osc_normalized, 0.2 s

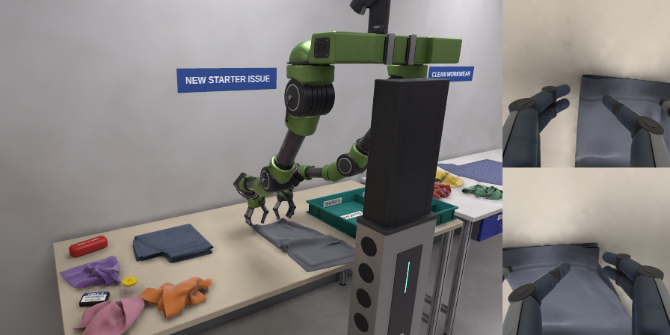R 606 -79 51, 2 4 -100, 0 -100 -4, 46, tips 0 -32 145, 12 32 147, -12 31 146. L 606 81 52, 2 -4 -100, 0 -100 4, 47, tips 0 32 145, 12 -32 147, -12 -32 146. Base. Camera -804 957 815, 82 -49 -28, -51 -86 0

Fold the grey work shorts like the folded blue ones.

[-0.002, -0.001, -0.079, 0.016, 0.022, 0.001, 0.26, 0.000, -0.007, 0.000, 0.000, 0.000, 0.000, 0.000, 0.000, 0.000, -0.002, -0.032, -0.075, -0.010, 0.008, -0.001, 0.25, 0.000, 0.007, 0.000, 0.000, 0.000, 0.000, 0.000, 0.000, 0.000, 0.000, 0.000, 0.000]
